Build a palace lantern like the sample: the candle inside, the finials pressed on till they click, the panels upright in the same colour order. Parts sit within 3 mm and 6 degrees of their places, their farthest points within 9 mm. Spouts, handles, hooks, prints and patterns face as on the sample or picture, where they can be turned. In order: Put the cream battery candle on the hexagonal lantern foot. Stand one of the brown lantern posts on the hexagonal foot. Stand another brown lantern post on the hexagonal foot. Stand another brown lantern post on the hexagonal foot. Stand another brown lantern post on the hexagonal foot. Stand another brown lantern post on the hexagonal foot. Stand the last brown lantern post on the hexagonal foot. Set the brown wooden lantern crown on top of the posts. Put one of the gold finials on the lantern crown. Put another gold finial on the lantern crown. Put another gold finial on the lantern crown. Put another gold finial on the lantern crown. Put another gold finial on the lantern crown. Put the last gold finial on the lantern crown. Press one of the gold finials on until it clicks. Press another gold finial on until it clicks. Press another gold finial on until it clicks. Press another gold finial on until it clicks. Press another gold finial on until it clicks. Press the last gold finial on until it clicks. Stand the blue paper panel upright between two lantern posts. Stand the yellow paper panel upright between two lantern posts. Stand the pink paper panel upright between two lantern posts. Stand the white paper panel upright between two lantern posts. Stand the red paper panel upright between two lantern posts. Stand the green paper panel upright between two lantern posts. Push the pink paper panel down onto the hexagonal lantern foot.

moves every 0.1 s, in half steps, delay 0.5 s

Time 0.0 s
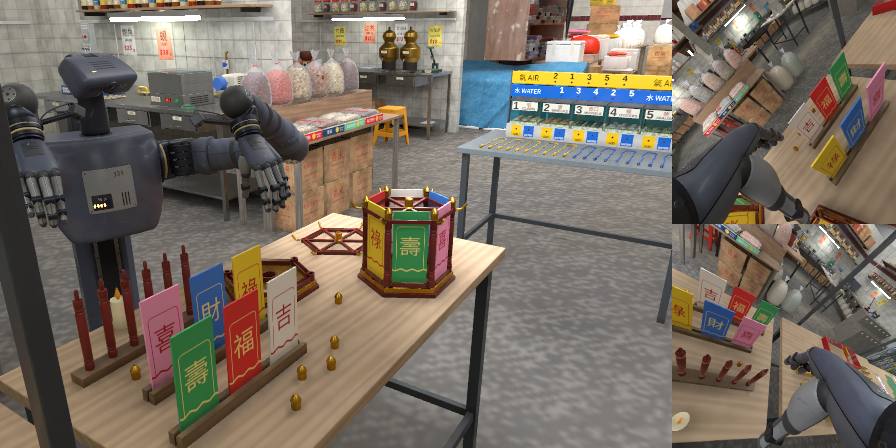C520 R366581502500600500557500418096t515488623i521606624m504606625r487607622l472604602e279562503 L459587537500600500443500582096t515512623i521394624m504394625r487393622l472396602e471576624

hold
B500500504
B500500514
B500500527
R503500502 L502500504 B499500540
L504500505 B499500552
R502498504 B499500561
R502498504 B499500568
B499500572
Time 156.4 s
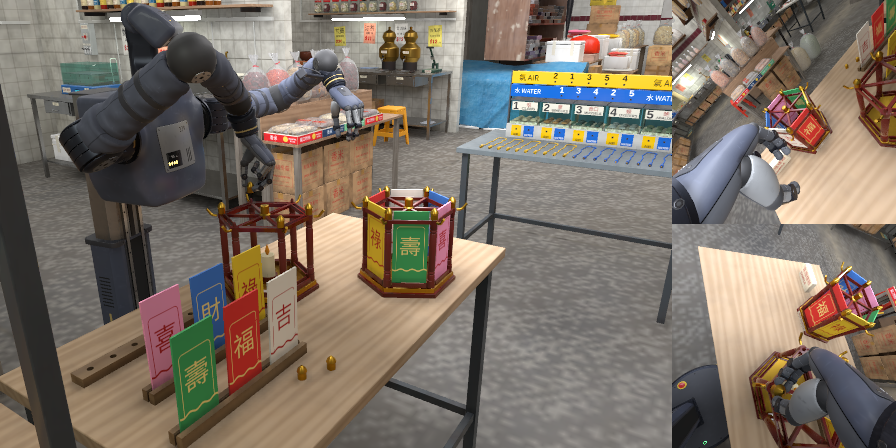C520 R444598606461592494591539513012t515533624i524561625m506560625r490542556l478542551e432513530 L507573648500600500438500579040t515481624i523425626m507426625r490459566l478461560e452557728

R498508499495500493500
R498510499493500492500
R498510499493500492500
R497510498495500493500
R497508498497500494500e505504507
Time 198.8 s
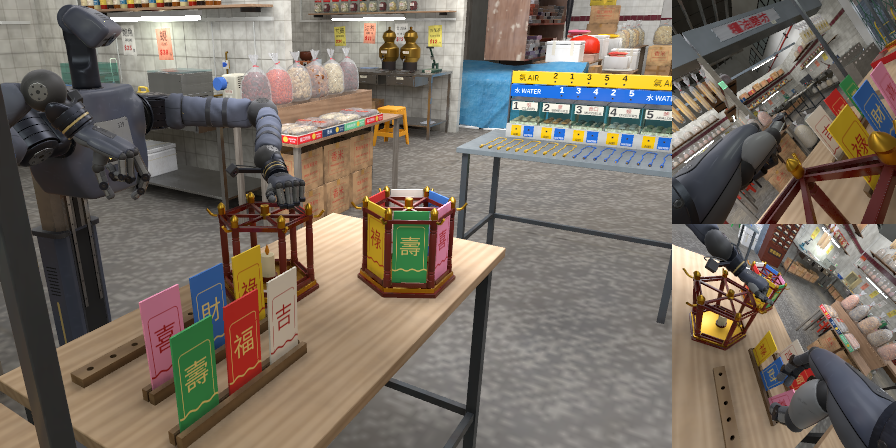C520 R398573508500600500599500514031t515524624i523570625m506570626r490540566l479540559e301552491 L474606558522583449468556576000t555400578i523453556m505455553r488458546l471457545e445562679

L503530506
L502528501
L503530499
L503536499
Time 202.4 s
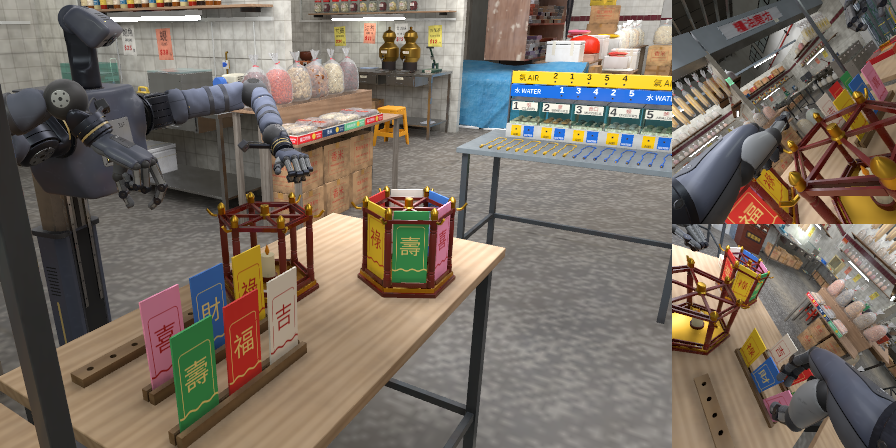C520 R409578506501600500600499495030t515525624i523570625m506569626r490540566l479540559e308548490 L472599604521585452466553578000t563403580i522444588m505445592r488449587l471452575e431548719

R516508496500510500500 L495488529508496502500e480476511
R521510496500512500500 L498486536510496503500e477492524
R534516494499518497500 L494482550512494507500e470512540
R542520492499522497500 L488478560515494511500e465536556
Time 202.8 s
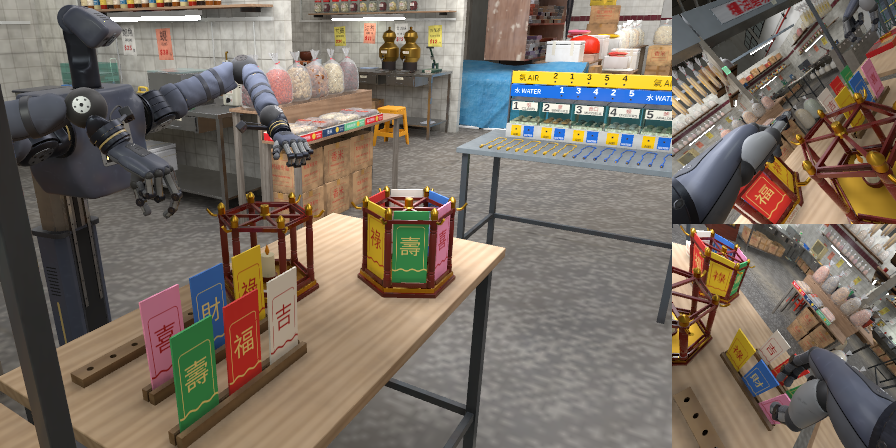C520 R416581504502600499598498481030t515525624i523570625m506569626r490540566l479540559e313544490 L471593615519589459460545580000t564404580i522438593m505436598r488441593l470446580e425532722

R548524489499526497500 L486472568516494512500e462550561
R554530487499530497500 L485466582519492511500e461560559
R551542488499528497500 L486464589521490512500e461558551
R538558490498522499500 L488464592522490513500e464552542
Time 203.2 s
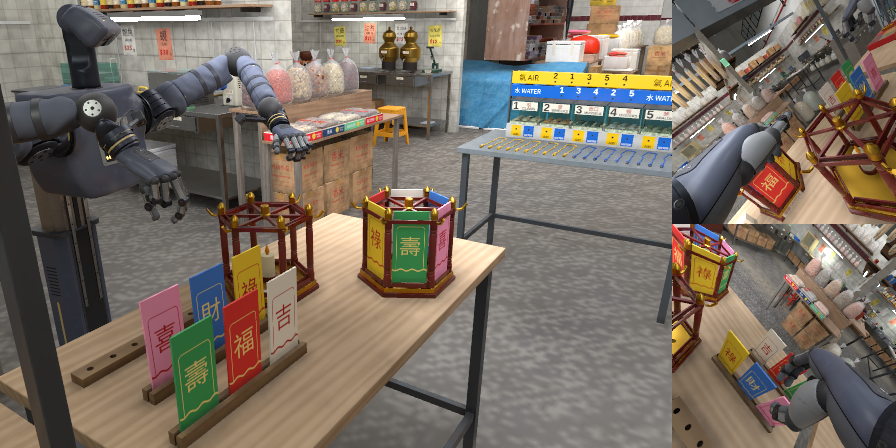C520 R420584503503600499596497473030t515525624i523570625m506569626r490540566l479540559e317542490 L470590621518592465456540581000t564404580i522437593m505436598r488440593l470446580e420527726

R522562494498514499500 L487464590522490513500e475546527
R508550498 L490468582521490512500
R501534498 L490472568517492510500
R498520499 L491478551512494507500
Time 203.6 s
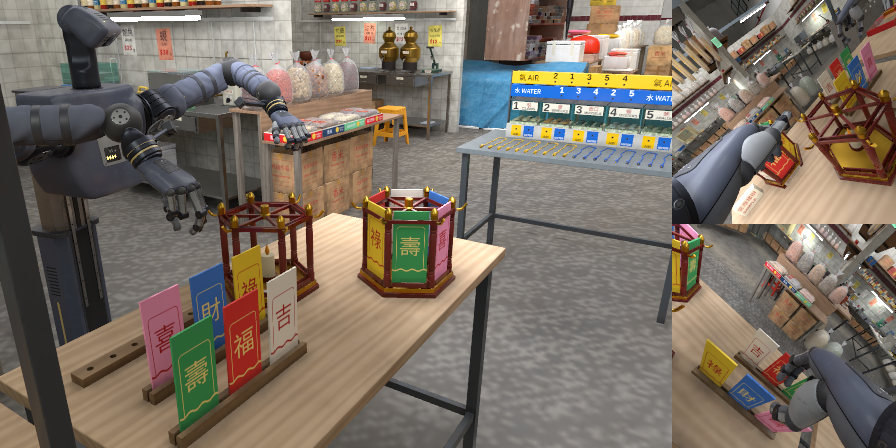C520 R431589500504600498589496455030t515525624i523570625m506569626r490540566l479540559e329539491 L466584637512596477449526582000t564404580i522437593m505436598r488440593l470446580e411537738

R500508500 L497486533510494503500
R500504500 L501494519508496502500
L501496510
hold
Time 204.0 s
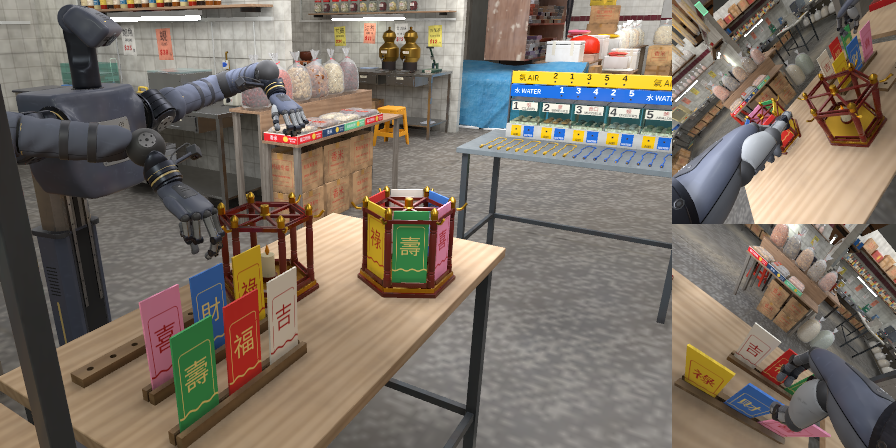C520 R437600499504600497583495445030t515525624i523570625m506569626r490540566l479540559e337540491 L463578655505599491442511581000t564404580i522437593m505436598r488440593l470446580e404547746

hold
hold
R500514500t500504500i500496500m500494500
R503528499
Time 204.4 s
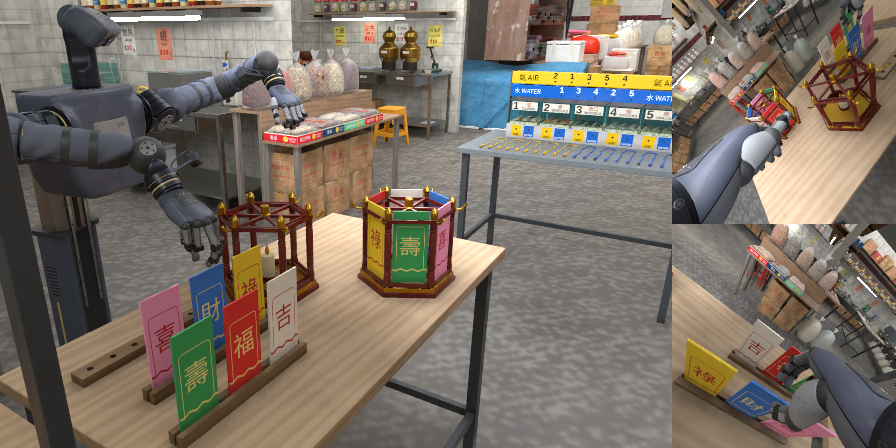C520 R437604499505600497583495445030t515525624i523570625m506569626r490540566l479540559e337541491 L462574665501600499439501579000t564404580i522437593m505436598r488440593l470446580e402548747

R503532499t500504500i500496500
R500528500t500504499m500497499
R500520500t502519494i499491497m499491496r500501498l500500498
R500512500t501505499i500497500m500497499r499500500l500499500
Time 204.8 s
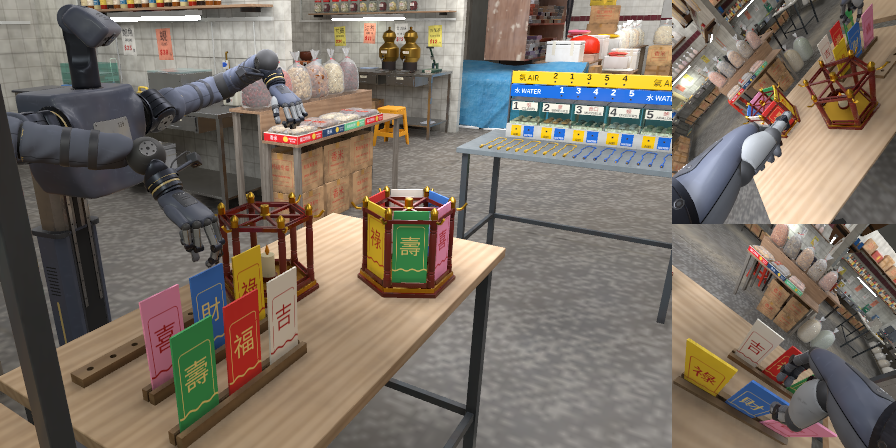C520 R437604499505600497583494445030t515525624i523569625m506569626r490540566l479540559e337541491 L462573666500600500438500579000t564404580i522437593m505436598r488440593l470446580e402548747

Rt502517494i499491497m500492496r500500498l500500498
Rt499494502i501503501m500503501r500500501l500500501
Rt499491503i501503501m500506502l500500501
Rt498487504i501506502m500507503
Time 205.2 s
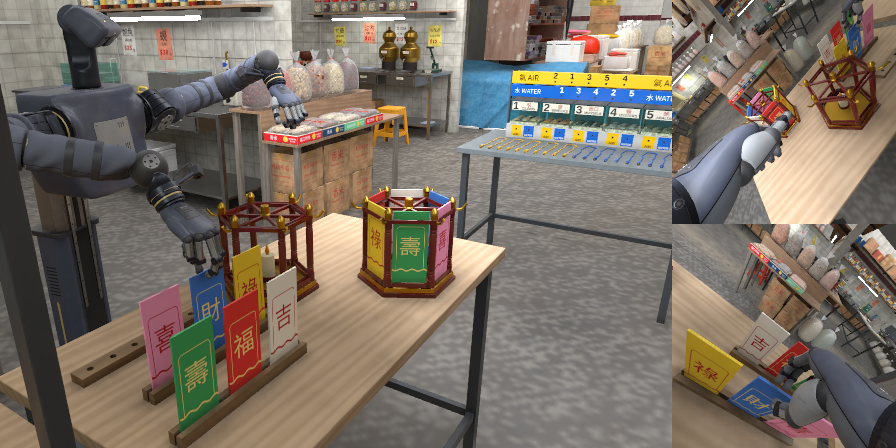C520 R437611499504600497583495445019t515530624i523565625m506562625r490540566l479540559e339544491 L462573666500600500438500579000t564404580i522437593m505436598r488440593l470446580e402548747

Rt499497502i500499501m500499502
Rt500504500i500496500
Rt500507500m500494500
Rt500506500i500495500m500494499
